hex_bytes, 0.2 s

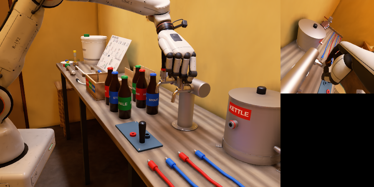R 152 250 891, 2 100 1, 45 0 -90, 13, tips 24 41 155, 25 88 156, 9 64 89, -14 61 79, -31 60 72. Base. Camera 467, 0 31 95, 100 -1 0

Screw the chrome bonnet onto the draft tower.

7FF7EA8067FC7FCB9FFFF8057F680F800800800800800800800800800800800800800800800
